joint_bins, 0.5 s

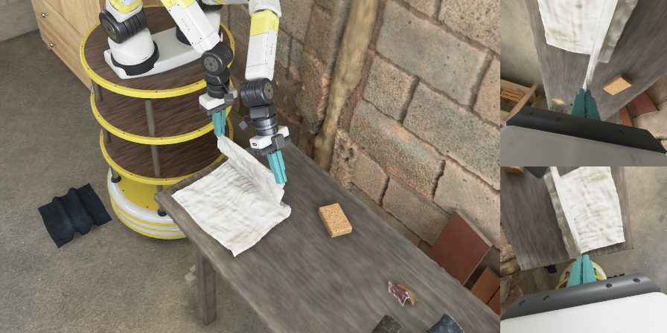R joints -8 28 4 114 -23 37 27, 557 -84 201, 8 -3 -100, 6 -100 4, 2. L joints -3 56 28 75 -69 39 -111, 826 -48 204, 54 -3 -84, -9 99 -9, 2. Camera 1624 -769 1379, -55 42 -73, 58 82 3

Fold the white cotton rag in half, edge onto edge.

161 149 118 131 121 98 98 0 95 165 111 95 113 122 159 0
